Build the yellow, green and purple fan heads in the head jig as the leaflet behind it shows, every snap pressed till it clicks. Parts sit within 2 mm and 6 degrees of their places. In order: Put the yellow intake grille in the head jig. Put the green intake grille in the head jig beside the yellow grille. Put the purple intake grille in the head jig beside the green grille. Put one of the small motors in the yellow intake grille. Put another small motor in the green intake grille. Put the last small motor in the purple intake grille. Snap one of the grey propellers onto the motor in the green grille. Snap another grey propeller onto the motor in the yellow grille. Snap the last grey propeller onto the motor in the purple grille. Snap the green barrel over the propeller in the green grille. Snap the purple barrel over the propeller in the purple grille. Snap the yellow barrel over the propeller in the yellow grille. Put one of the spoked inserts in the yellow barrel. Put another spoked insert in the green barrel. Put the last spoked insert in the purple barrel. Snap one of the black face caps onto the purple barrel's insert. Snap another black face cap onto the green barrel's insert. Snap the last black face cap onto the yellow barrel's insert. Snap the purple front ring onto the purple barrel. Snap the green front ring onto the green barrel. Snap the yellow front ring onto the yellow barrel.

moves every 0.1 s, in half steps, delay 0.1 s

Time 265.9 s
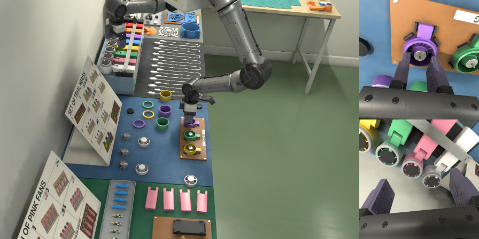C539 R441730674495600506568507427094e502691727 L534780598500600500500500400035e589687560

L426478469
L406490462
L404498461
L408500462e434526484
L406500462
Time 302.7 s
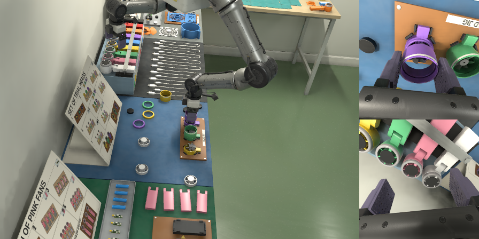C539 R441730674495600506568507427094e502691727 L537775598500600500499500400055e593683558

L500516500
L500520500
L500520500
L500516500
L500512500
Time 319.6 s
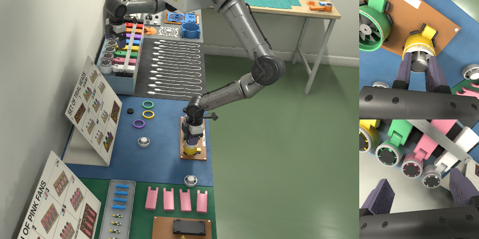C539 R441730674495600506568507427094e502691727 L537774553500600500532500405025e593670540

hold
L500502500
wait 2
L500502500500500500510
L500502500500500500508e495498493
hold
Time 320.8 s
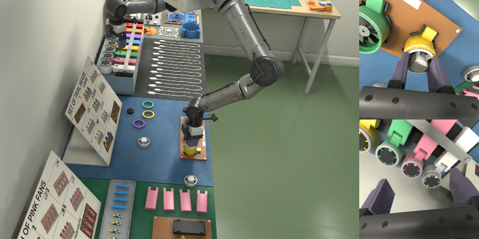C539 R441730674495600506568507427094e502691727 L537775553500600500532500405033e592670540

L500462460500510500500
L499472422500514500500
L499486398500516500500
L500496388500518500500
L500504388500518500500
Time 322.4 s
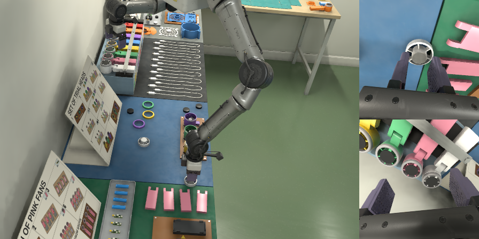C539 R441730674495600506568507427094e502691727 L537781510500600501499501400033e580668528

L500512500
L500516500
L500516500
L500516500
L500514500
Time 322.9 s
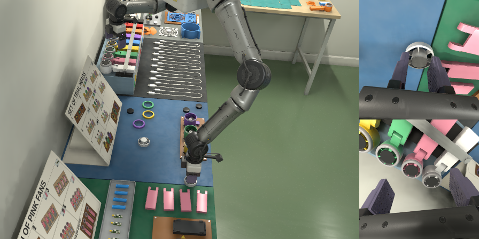C539 R441730674495600506568507427094e502691727 L537783510500600501499501400033e579670529

L500510500
hold
hold
L500500500500500500466
hold
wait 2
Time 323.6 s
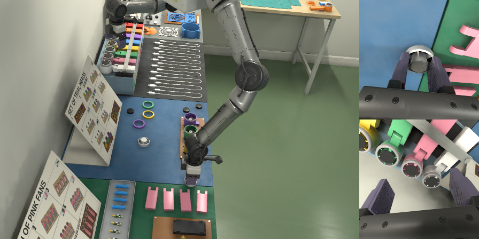C539 R441730674495600506568507427094e502691727 L537786510500600501499501400033e578672530

hold
hold
L500496500
L500478500500498500500
L499456501500494500500
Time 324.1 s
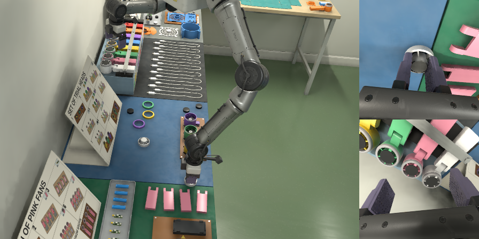C539 R440730674495600506568507427094e502691727 L537785510500600501500501400025e578671530

L501432508500492500500
L502418525500492500500
L503432554500492500500
L501456581500492500500
L499482601500492500500
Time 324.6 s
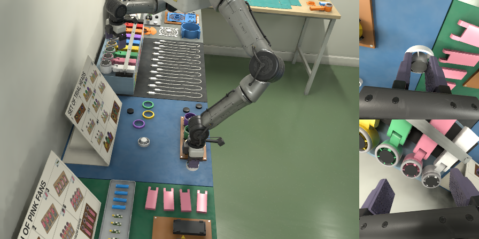C539 R441730673495600505568507427094e502691727 L537768518500600500507500400025e587659526

L499496606500492500500
L501500605501492501500
L499500606501492501500
L501500605501492499500
L501502605501492499500
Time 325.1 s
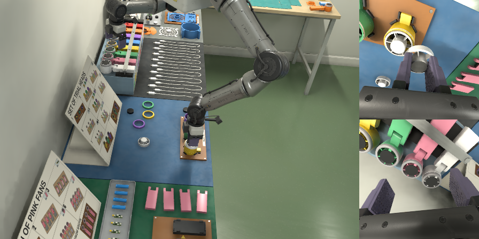C539 R441730674495600506568507427094e502691727 L537766546500600500514500401025e593661532

L501502602500492500500
L501502602500492500500
L500506591500492500500
L500514572500492500500
L500520540500492500500
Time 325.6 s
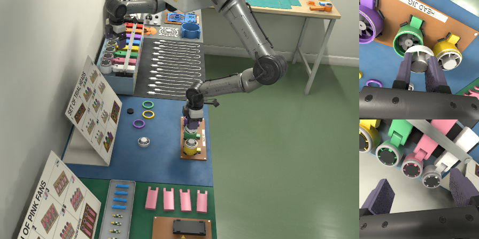C539 R441730674495600506568507427094e502691727 L537767572500600500522500402025e596670543

L501524514500494500500
hold
hold
L499500499
hold
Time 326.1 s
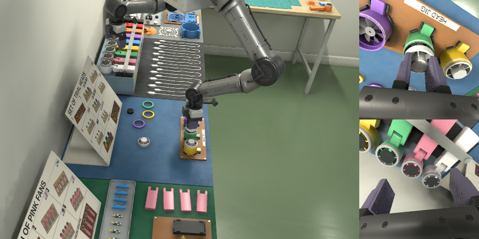C539 R441730674495600506568507427094e502691727 L537771575500600500525500403025e596674548

hold
hold
L501506501
L501512501
L500514503
L500512500
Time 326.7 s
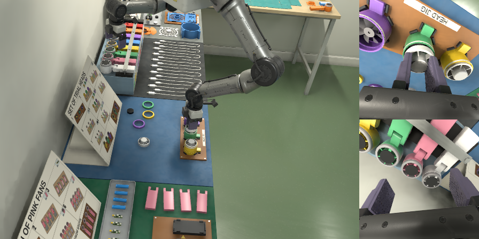C539 R441730674495600506568507427094e502691727 L537772575500600500525500403025e596675549

L500512500
L500512500
L500508500
hold
hold
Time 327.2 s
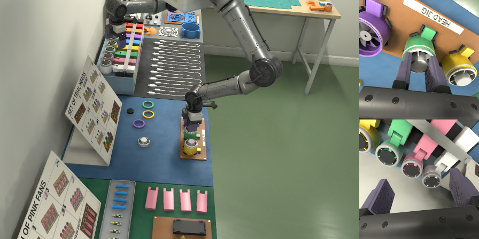C539 R441730674495600506568507427094e502691727 L537775576500600500525500403025e595677550

L500500500
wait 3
L500500500500500500510
L500500500500500500509
hold
hold
L497492500500500500504
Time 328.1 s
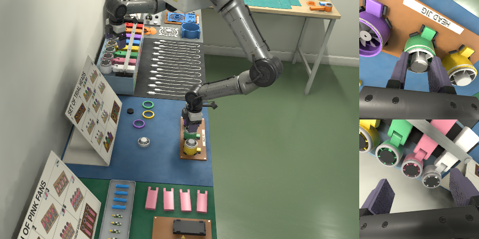C539 R441730674495600506568507427094e502691727 L537775576500600500525500403035e595677550

L493474499500502500500
L475464492500506500500
L439472481500510500500
L406484476500510500500
L392494474500510500500
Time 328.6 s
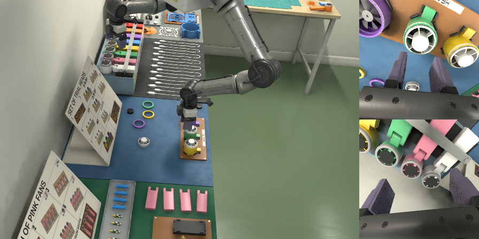C539 R441730674495600506568507427094e502691727 L528769573500600500520500402039e593677547

L395498471500512500500
L393500470500512500500
L393502470500512500500
L393510473500510500500
L408522474500510500500
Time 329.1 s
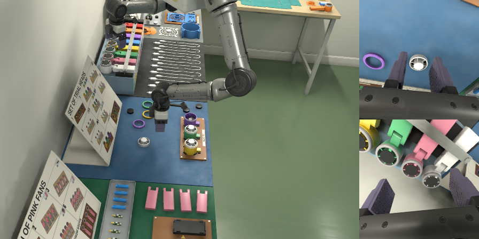C539 R440730674495600506568508427094e502691727 L499769565500600500510500400039e573688546

L432544483500512500500
L461554490500510500500
L483546495500508500500
L494530498499506501500
L500514500499504501500
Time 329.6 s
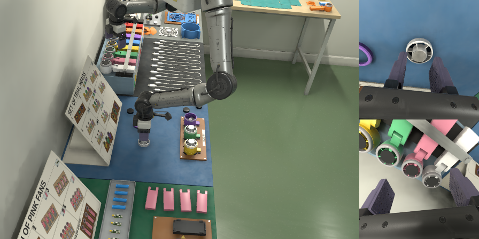C539 R441730674495600506568507427094e502691727 L486780561500600500501500400039e557695548

hold
hold
hold
L501508499
L501514499
L500516500
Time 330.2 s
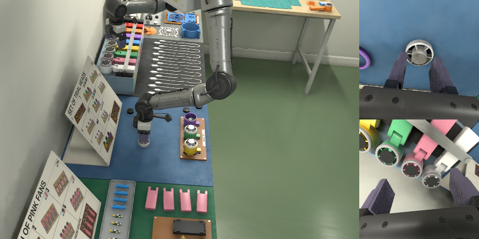C539 R441730674495600506568507427094e502691727 L486781561500600500500500400039e556695549

L499516501
L500514500
L500510500
L500506500
hold
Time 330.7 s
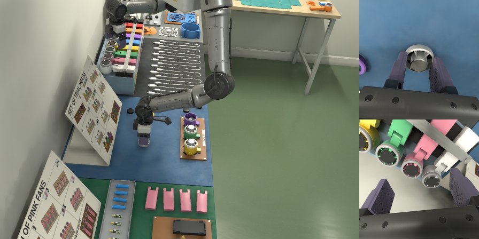C539 R441730674495600506568507427094e502691727 L486785561500600500500500400039e555696550

hold
L500500500500500500460
hold
hold
hold
hold
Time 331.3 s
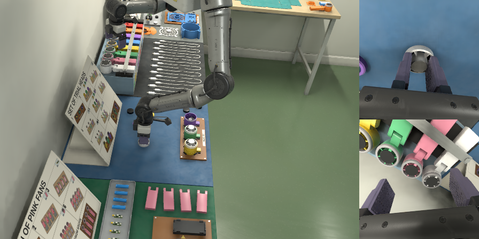C539 R441730674495600506568507427094e502691727 L486786561500600500500500400026e555696550

hold
L500496500
L500478500
L503456500e516484479
L518434510500498500500e532478473
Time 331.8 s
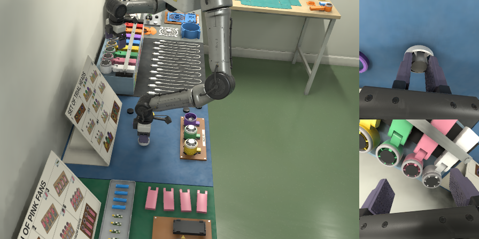C539 R440730674495600506568507427094e502691727 L486782561500600500500500400025e556696550

L535424523e548474479
L561446543501498499500
L579474556
L588492564500498500500
L589498563
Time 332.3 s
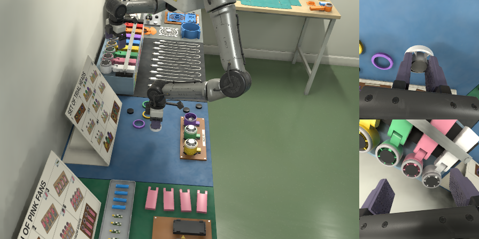C539 R441730674495600506568507427094e502691727 L500769571500600500501500400025e569690546

L587500561
L587500561500498500500
L588502564
L587502561
L579502556501498499500
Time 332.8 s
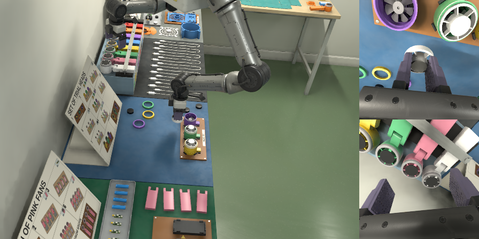C539 R441730674495600506568507427094e502691727 L524769588500600500503500400025e586685553

L565504547e534484516
L546508533e520492510
L529510518
L513508509
hold
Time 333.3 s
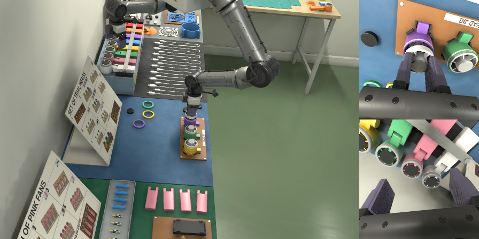C539 R441730674495600506568507427094e502691727 L537771598500600500504500400025e594682557

hold
hold
L499506499500498500500
L499512499
L499512499
L500512500
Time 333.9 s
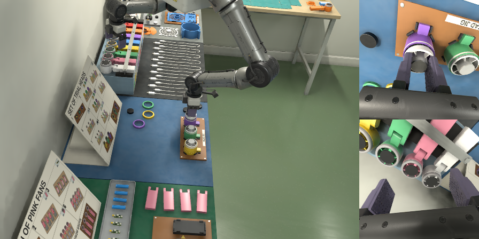C539 R441730674495600506568507427094e502691727 L537773598500600500504500400025e594683558

L500512500
L500512500
hold
hold
hold
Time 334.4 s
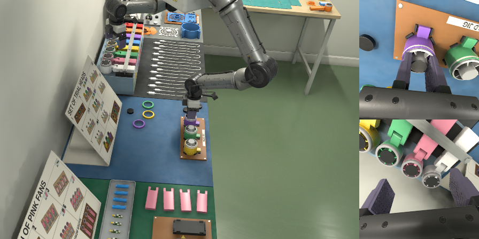C539 R441730674495600506568507427094e502691727 L537775598500600500504500400025e593683559

L500502500500500500510
L500502500500500500509
hold
hold
L499496501500500500512
L499478507
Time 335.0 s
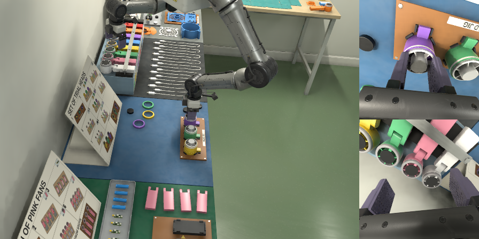C539 R441730674495600506568507427094e502691727 L537775598500600500504500400035e593684559

L498462520500502500500
L493466556
L487482593500504500500
L483500610
L485516604500502500500
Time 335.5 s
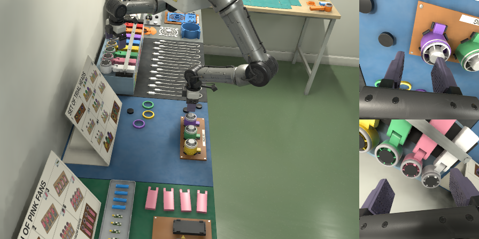C539 R441730674495600506568507427094e502691727 L536768609500600500503500400047e594686565

L490542566500502500500e474532554
L495564530500504500500e471526527
L499560504
L500540500
L501518499
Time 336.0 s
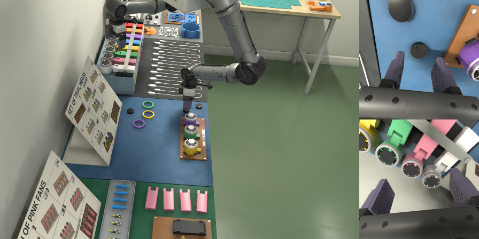C539 R440730674495600506568507427094e502691727 L533780624500600500500500400047e588694578

hold
L500500500
hold
hold
L500510500
L499520501
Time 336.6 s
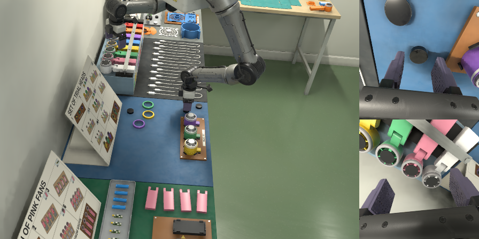C539 R441730674495600506568507427094e502691727 L533782624500600500500500400047e587694579

L499524501
L500522500
L501518499
L500514500
hold
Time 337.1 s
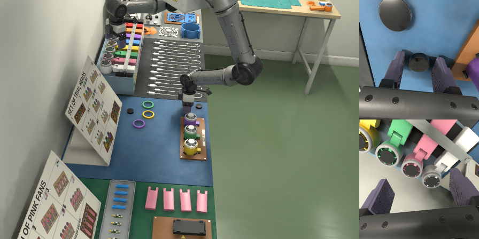C539 R441730674495600506568507427094e502691727 L533788624500600500500500400047e585696580

hold
hold
L501500499500502500460
L500500500500502500460
L500500500500500500460
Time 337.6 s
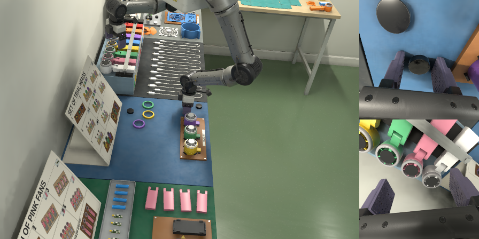C539 R441730674495600506568507427094e502691727 L533789624500600500499500400047e585696581

hold
L500500500500500500460
L500500500500500500463
hold
hold
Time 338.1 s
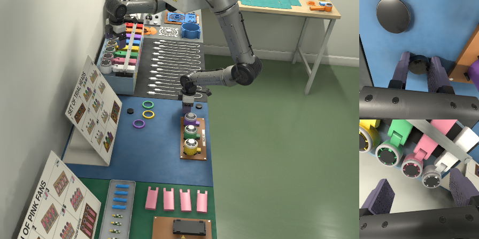C539 R441730674495600506568507427094e502691727 L533789624500600500500500400032e585696581

L500488500
L500464500
L502438491
L504418477e530472460
L507422453
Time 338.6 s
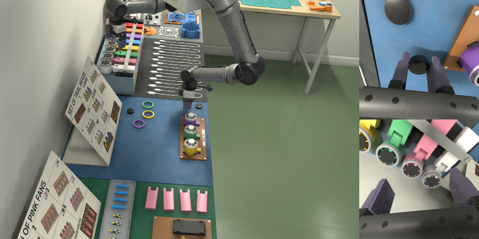C539 R441730674495600506568507427094e502691727 L533779623500600500500500400032e588694579

L511446421
L514472406
L513492407
L510506426
L506512451
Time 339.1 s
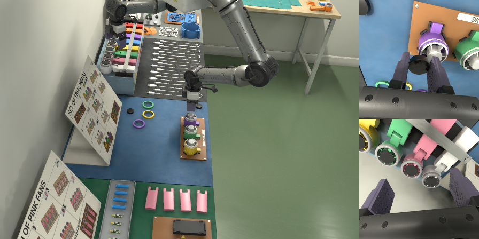C539 R441730674495600505568507427094e502691727 L537769602500600500500500400032e594684561

L503510476
hold
hold
hold
L501506499
L503512500
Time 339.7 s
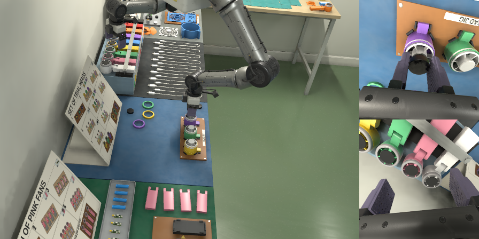C539 R441730674495600506568507427094e502691727 L537771598500600500500500400032e594682557

L500514500
L500512500
L500510500
L500510500
L500510500
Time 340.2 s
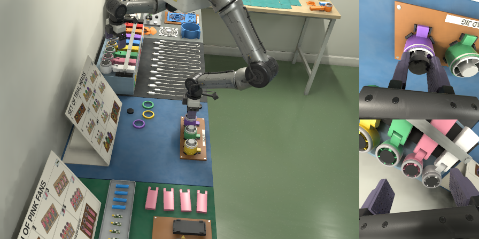C539 R441730674495600506568507427094e502691727 L537774598500600500500500400032e593683558

L500508500
L500512500
L500516500
hold
L500514500
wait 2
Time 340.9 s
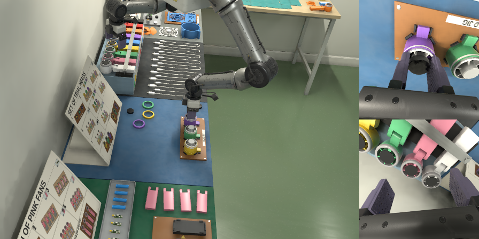C539 R441731674495600506568507427094e502691727 L537775598500600500500500400032e593683559

L500508500
L500502500500500500510
L500502500500500500508
hold
hold
L500500500
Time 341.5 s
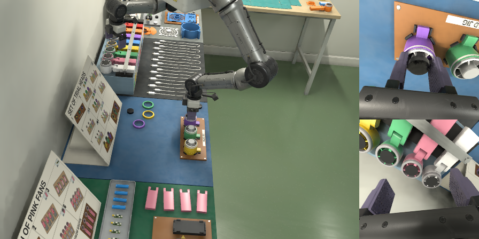C539 R441730674495600506568507427094e502691727 L537775598500600500500500400040e593683559

hold
L500496500500500500507
L502478504
L504462514
L516466546e514496515
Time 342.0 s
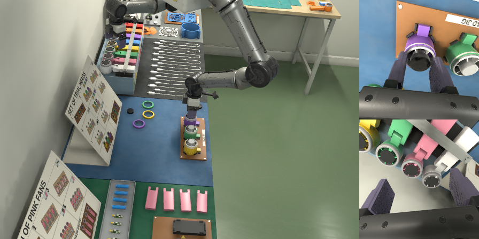C539 R440730674495600506568507427094e502691727 L537772598500600500500500400040e594683558

L528480580e517506539
L533490601
L536500604
L534514600
L530528590
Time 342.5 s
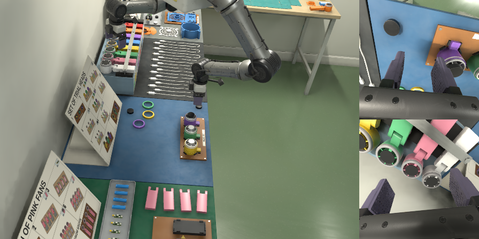C539 R441730674495600506568507427094e502691727 L545768621500600500500500400047e598684570

L521546567
L514560539
L505554515
L502536504e482514505
L500516500
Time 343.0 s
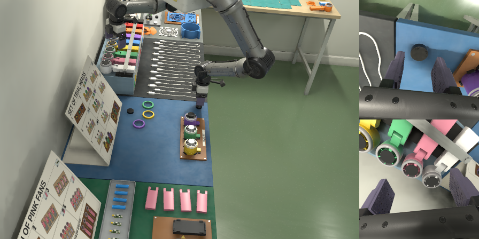C539 R441730674495600506568507427094e502691727 L549781634500600500500500400047e596689584

hold
hold
L501510499
L500522497
L499526499
